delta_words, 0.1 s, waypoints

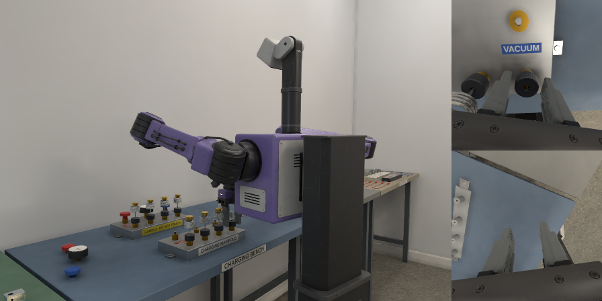R 274 223 1524, 0 100 0, 99 0 -16, 38. L 23 339 1209, 0 100 1, 81 -1 59, 44. Base. Camera 405, 0 6 100, 100 0 0

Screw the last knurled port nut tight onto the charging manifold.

R down 1 tipaway 0 L left 1 ccw 23 B500500500
